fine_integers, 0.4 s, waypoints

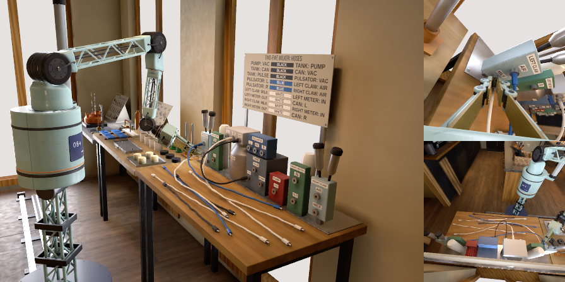R 608 509 73, 89 -1 -46, 39 -51 77, 14. Base. Camera 947 -1480 639, -12 96 -24, 99 13 2
60813,50925,7295,20113,11413,12176,1431,0,0,0

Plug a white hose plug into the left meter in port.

60115,50745,7506,20124,11453,12217,2769,0,-2,0
